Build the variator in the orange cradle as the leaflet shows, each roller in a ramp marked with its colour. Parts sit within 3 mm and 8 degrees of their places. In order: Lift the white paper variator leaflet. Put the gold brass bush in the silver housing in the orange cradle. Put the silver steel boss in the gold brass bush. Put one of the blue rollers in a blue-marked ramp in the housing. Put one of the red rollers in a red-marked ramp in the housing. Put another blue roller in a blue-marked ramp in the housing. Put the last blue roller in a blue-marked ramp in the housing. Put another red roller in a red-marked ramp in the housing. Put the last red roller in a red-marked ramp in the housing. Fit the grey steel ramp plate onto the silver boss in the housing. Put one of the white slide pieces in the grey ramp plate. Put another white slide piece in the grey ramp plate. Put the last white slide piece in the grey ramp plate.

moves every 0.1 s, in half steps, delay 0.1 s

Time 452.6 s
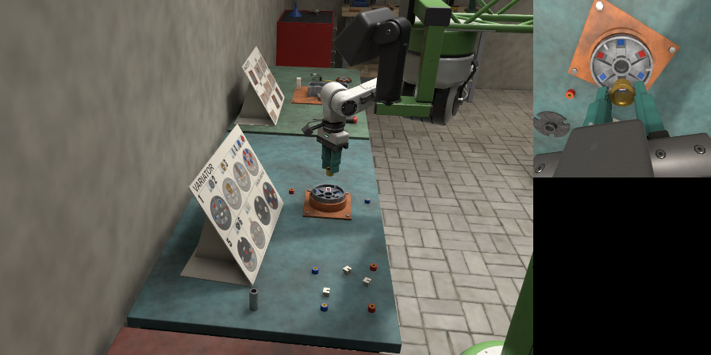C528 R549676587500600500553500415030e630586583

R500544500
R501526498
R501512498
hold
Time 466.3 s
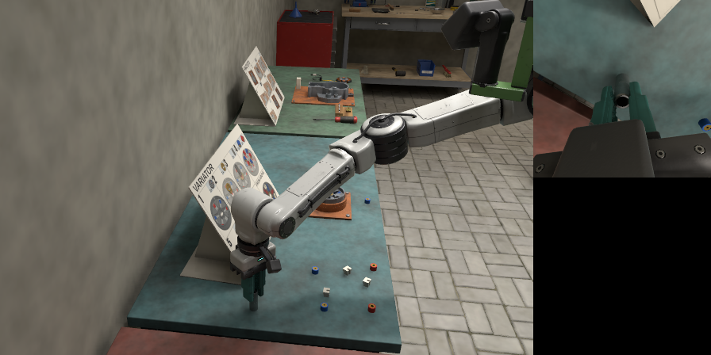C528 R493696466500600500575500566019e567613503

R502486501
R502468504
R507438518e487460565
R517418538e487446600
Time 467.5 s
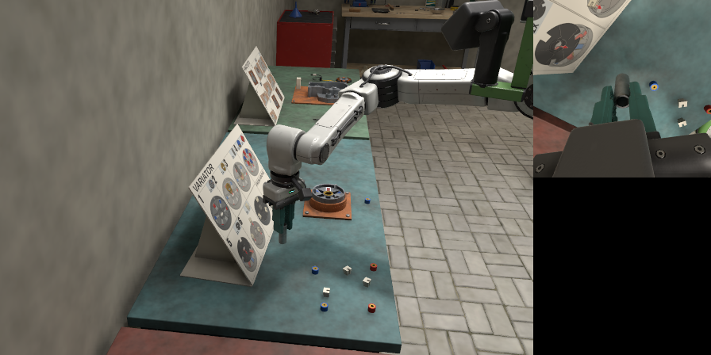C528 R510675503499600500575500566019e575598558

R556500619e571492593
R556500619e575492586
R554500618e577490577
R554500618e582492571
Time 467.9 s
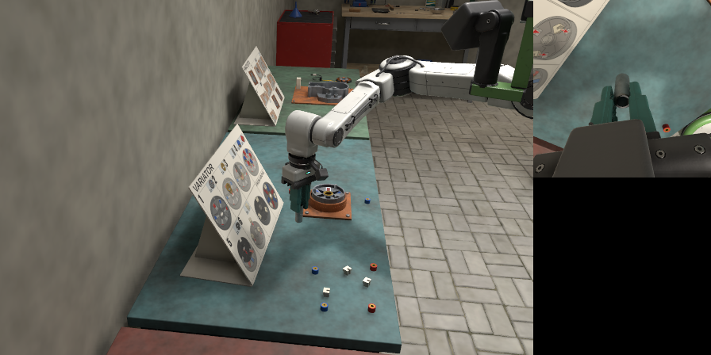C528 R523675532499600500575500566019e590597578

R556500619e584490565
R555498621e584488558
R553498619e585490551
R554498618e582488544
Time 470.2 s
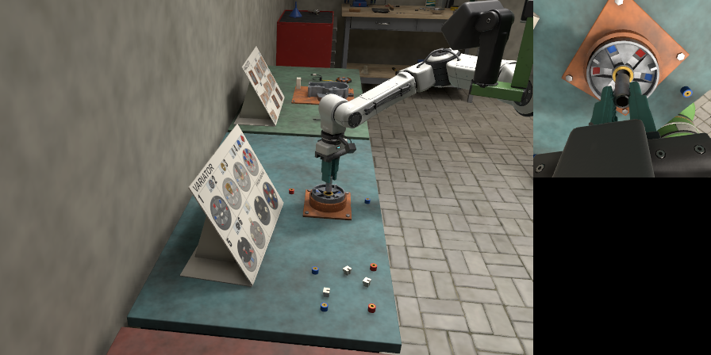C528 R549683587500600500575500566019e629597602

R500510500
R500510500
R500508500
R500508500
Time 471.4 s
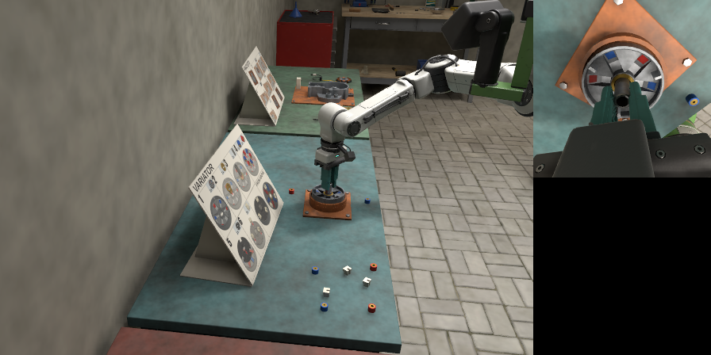C528 R549690587500600500575500566019e629601601

R500510500
R500510500
R500506500
hold
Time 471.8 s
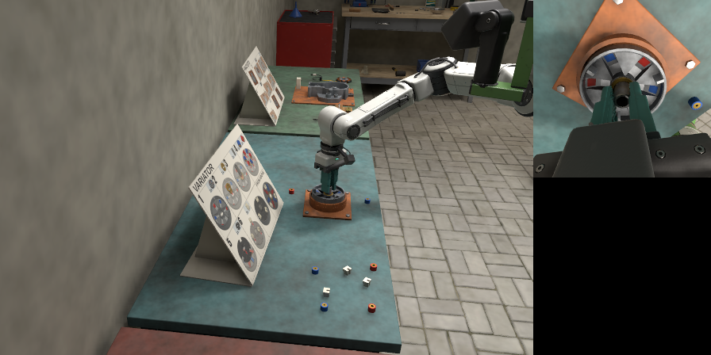C528 R549692587500600500575500566019e628603600

R500498500
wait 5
R502500501500500500510
R502500501500500500508
hold
hold
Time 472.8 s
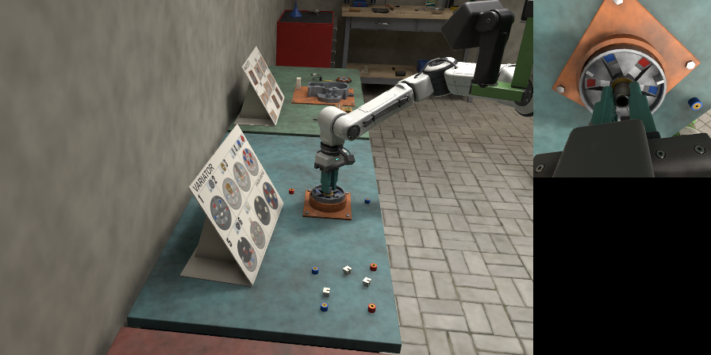C528 R549692587500600500575500566019e628603600

hold
hold
R500492500
R500478500
R503464500500498500500
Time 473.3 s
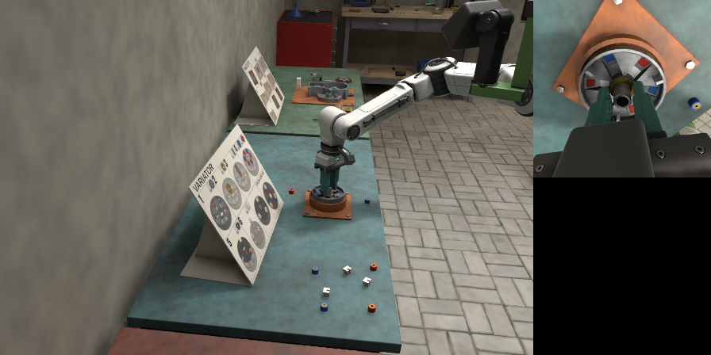C528 R549692587500600500575500566027e628603600

R510454500502494501500
R528462503505480506500
R551482505510462513500e568478519
R577508510513444520505e603490519
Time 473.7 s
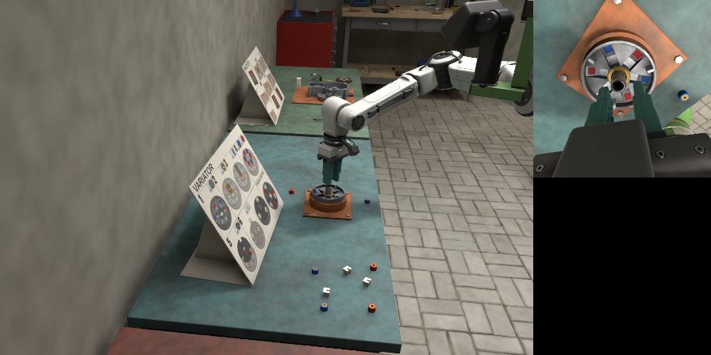C528 R551684588498600502570500571027e633598602

R596526515515430526500e639502514
R605542513513426530500e660516502
R600552510509428532500e654522488
R580548507505440526500
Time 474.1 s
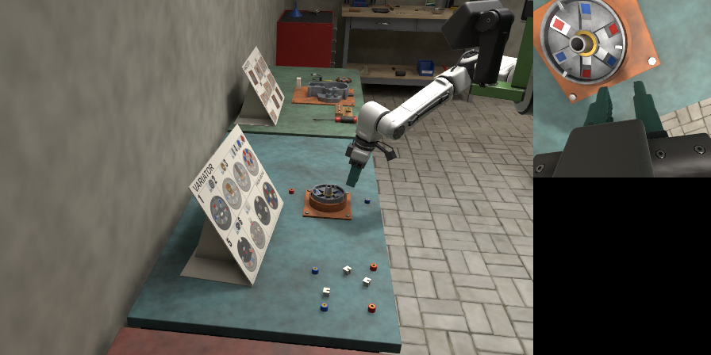C528 R570688591478597507531500595032e660598605

R556534505503458520500
R530520503500476510500
R513508502
R503500502500498500500
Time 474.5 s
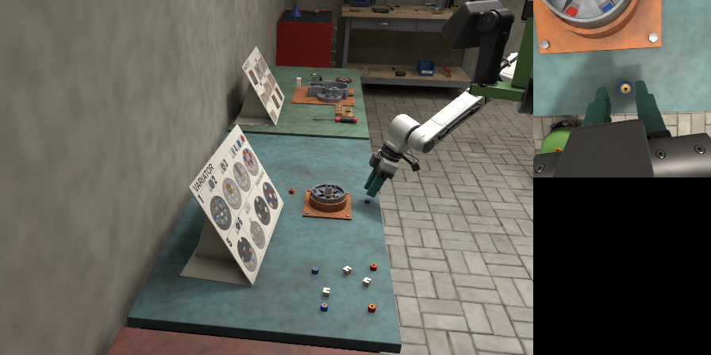C528 R583696591463593499498500600032e679600602

hold
R500500500
hold
R499506502
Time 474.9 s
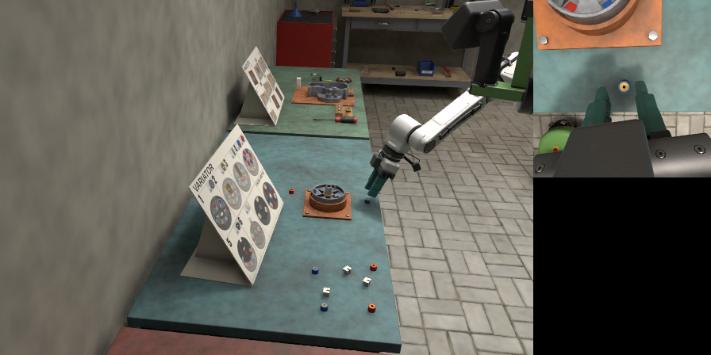C528 R583696592463593499497500600032e679600602

R498514503
R499526502
R500534500
R500530500
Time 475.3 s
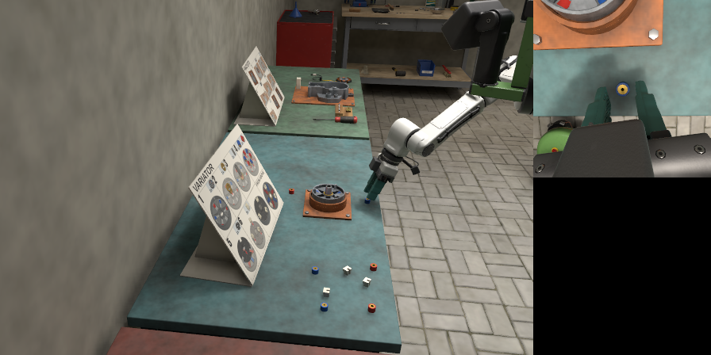C528 R583700592463593499497500600032e678602602

R500518500
R500508500
R500504500
hold
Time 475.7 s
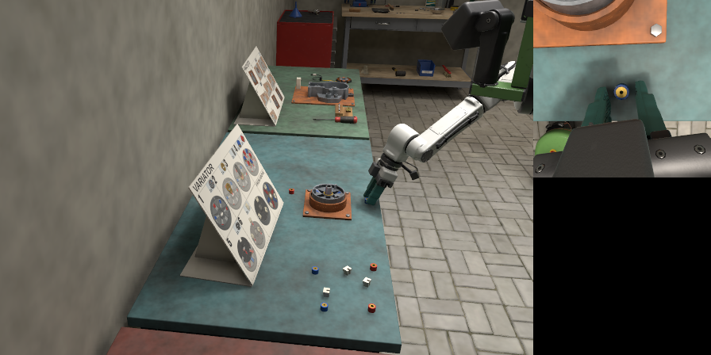C528 R583704592463593499497500600032e678606601

hold
R500498500500500500468
hold
hold
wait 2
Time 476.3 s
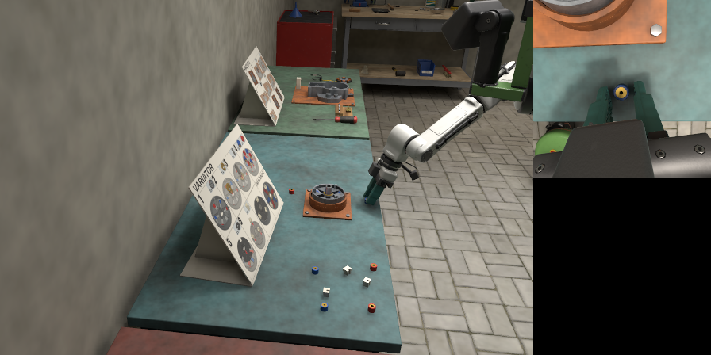C528 R583704592463593499497500600024e678606601

hold
hold
hold
R501488498
R500470497500500497500
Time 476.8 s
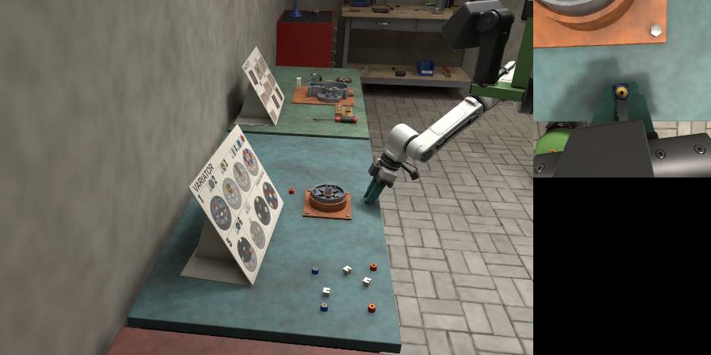C528 R583704592463593499497500600016e678606601

R494444488501502488500
R486422475502502474500e425408527
R476412452500502453500e358370529
R466414435499504434500
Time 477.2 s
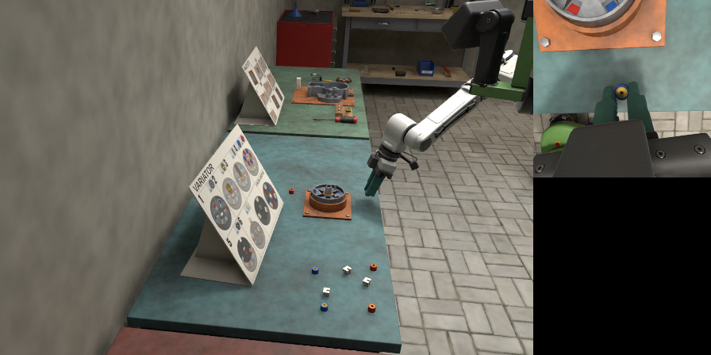C528 R581694590471596500498500600016e672595604

R461438421499504424500e282426484
R461466418500504420500
R462500417499504422500
R461526418497504423500
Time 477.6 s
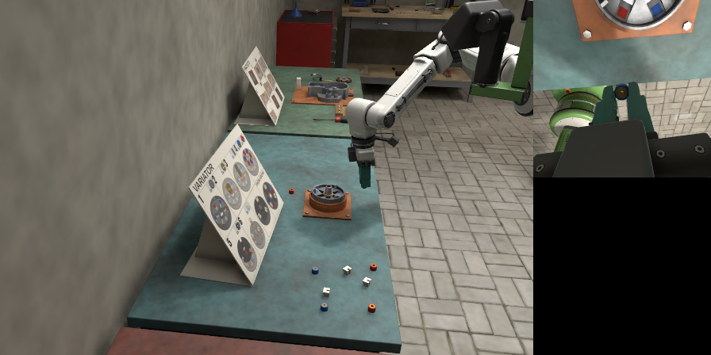C528 R574681575521598500501500600016e631579602

R466548425498502429500
R471554436498502439500
R476558445498502449500
R480558457498502459500
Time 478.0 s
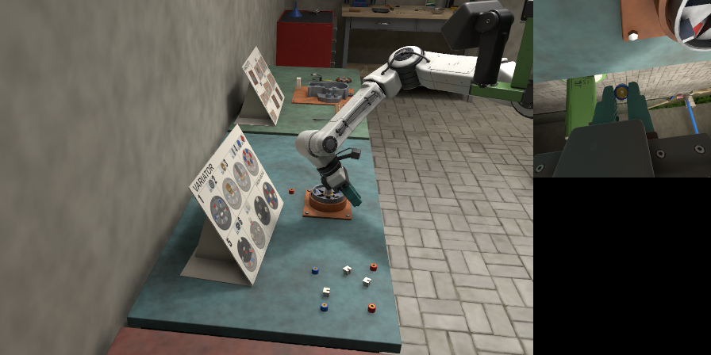C528 R567689560566575497504500600016e595596583

R484556468500502470500
R492544484500502483500e466558432
R496530495
R499514502
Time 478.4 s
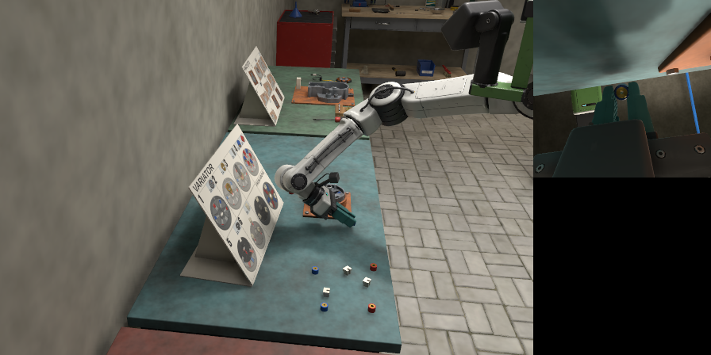C528 R564701552582557495505501600016e583614564

R502506501
hold
hold
R500498500500500500510
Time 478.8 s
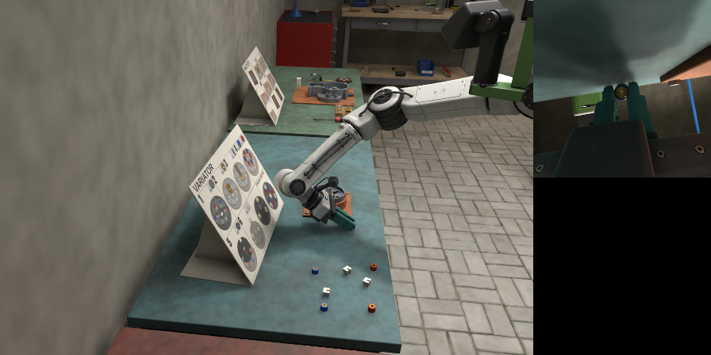C528 R564703553582557495505500600016e582615563

hold
R500488500
R500476500502498501500
R500468500500494503500
R500468500500486507500
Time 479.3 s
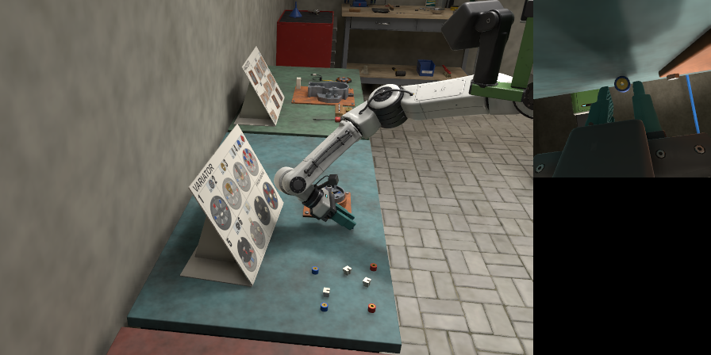C528 R564700553582558496505500600026e583613564

R500478500498470519500
R500492500497454528505e509446532
R500498500492442534500e517442538
R498500499487434540500
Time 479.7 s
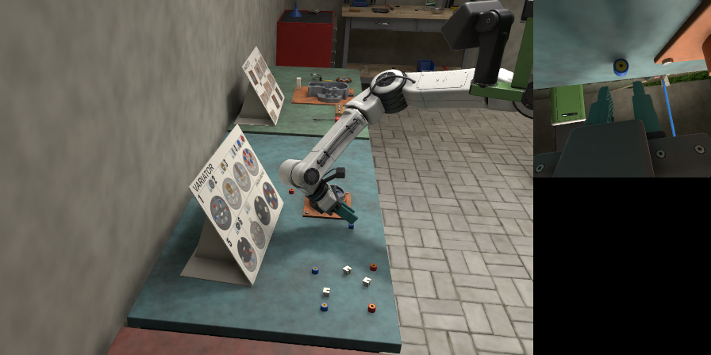C528 R564696553576565508489500599026e584604570

R500498500482430541500
R500498500477430538500e546452552
R500500500472430534500
R498500499467428530500
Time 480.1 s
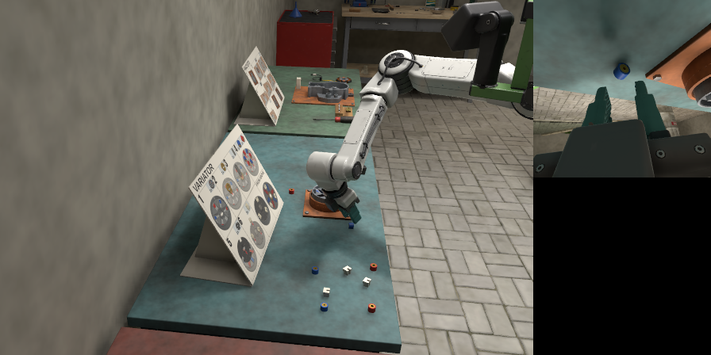C528 R563696553540586531439500579031e592593580

R501500498464428525500e571478555
R500500500462430521500
R500500500464436515500
R499500502466444509500
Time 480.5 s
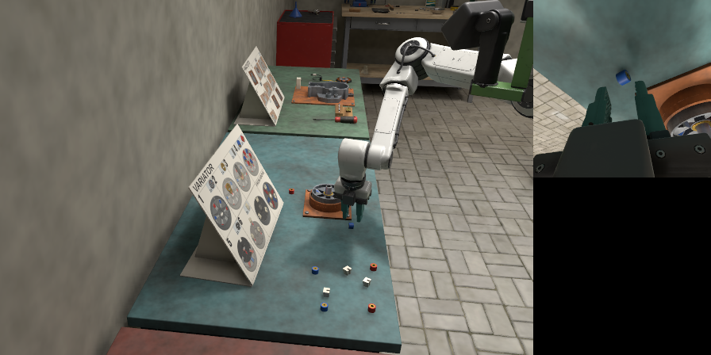C528 R563696552508598519407501538031e606588592

R498506499474458505500e545508524
R500510500483474502500e537526518
R500508500492486501500e523526510
hold
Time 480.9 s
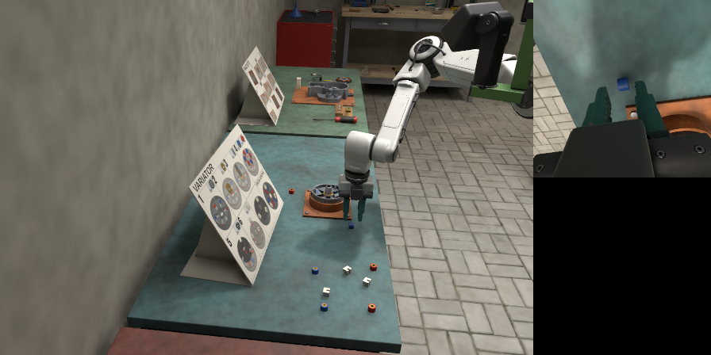C528 R563697552500600501400500507031e617589597

hold
hold
hold
R500508503500502500496
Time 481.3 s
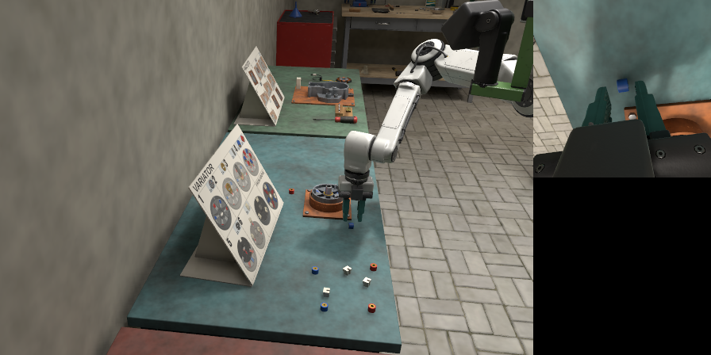C528 R563697553500600500400500505031e618590598

R499518504
R499522504500502500500
R500520500
R500514500
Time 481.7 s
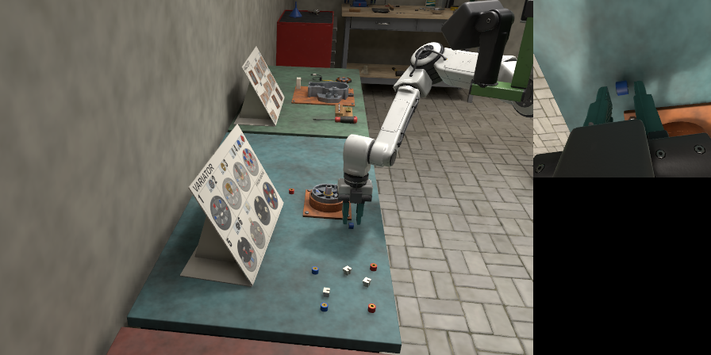C528 R563701553500600500400500506027e618593598

R500506500
hold
R501500498500500500473
hold
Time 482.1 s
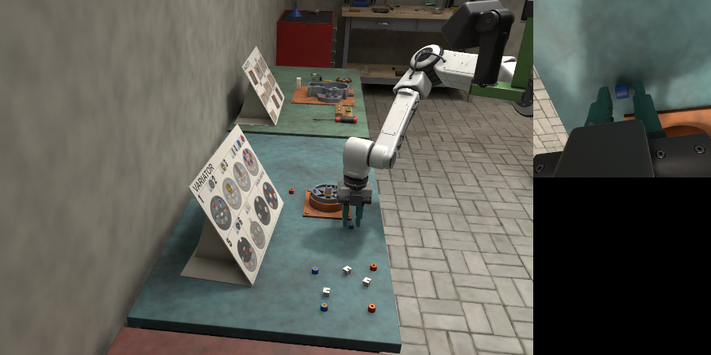C528 R563702553500600500400500506023e618594598

hold
hold
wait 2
R500486500
R500472503
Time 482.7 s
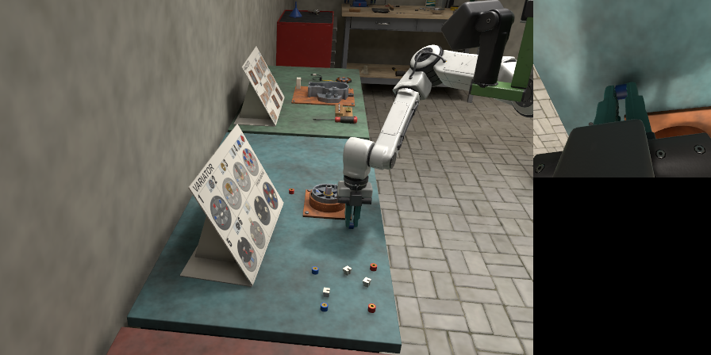C528 R563703553500600500400500506013e618595598

R495448514
R484428528500502500500e508434506
R472420551500504500500
R462426571500506500500
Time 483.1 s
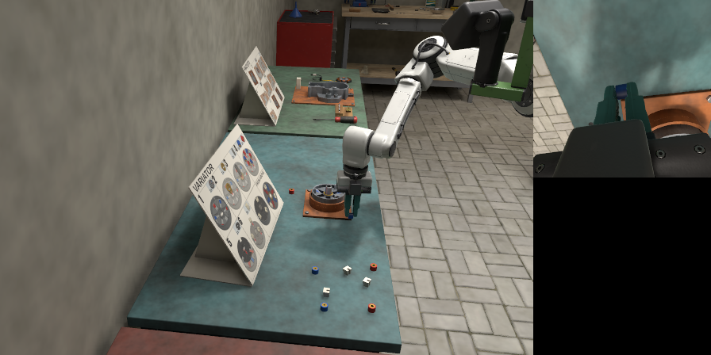C528 R562693556500600500400500506013e619586599

R454448585500506500500
R451472589500506500500
R458500576
R471518556503504500500e488518496
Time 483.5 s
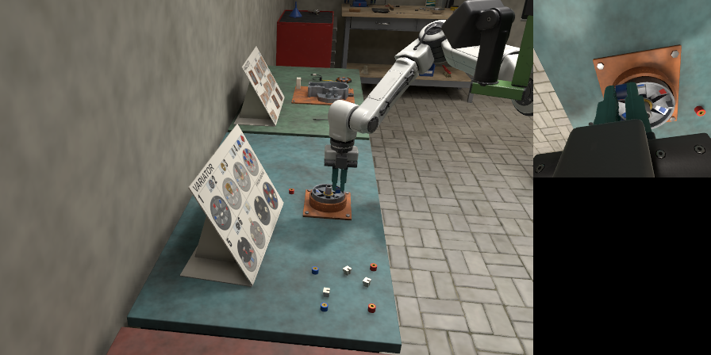C528 R552681573500600499401500511013e621577599

R484534531e488522496
R493542512e488524496
R498534503
R500522500
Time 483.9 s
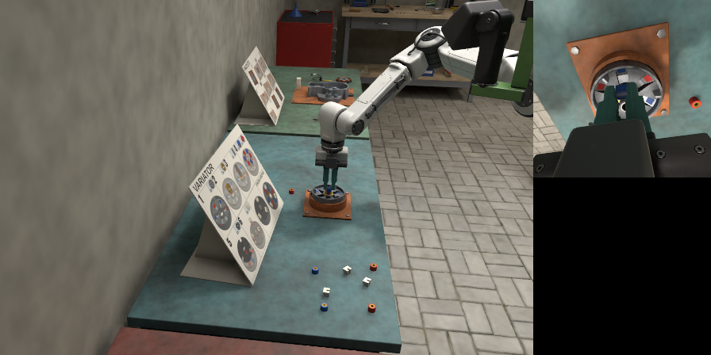C528 R548688581500600500401500512013e618582598

hold
R500502500
R500500500
R500500500
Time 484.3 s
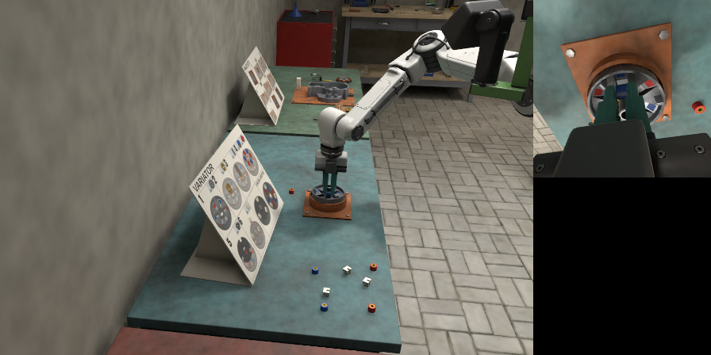C528 R548691581500600500401500512013e618584598

hold
R500500500
R500504500
R500508500
R500508500
R500508500
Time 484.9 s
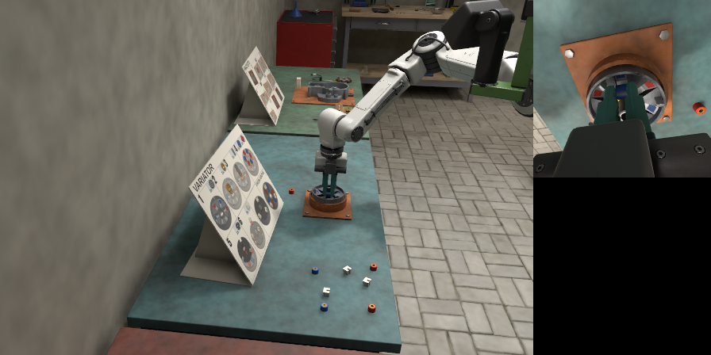C528 R548692581500600500401500512013e618585598

R501508498
R501508498
R500508500
R500506500
